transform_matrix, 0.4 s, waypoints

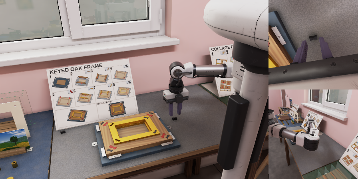R 631 49 43, 0 0 -100, -2 -100 0, 32. Base. Camera -177 466 613, 87 -23 -44, -28 -96 -5
matrix: 1.000 -0.020 -0.002 0.631 -0.020 -1.000 0.002 0.049 -0.002 -0.002 -1.000 0.043; gripper: 0.032
base: 0.000 0.000 0.000

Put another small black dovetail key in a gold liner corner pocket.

matrix: 1.000 -0.014 -0.001 0.631 -0.014 -1.000 0.001 0.049 -0.001 -0.001 -1.000 0.020
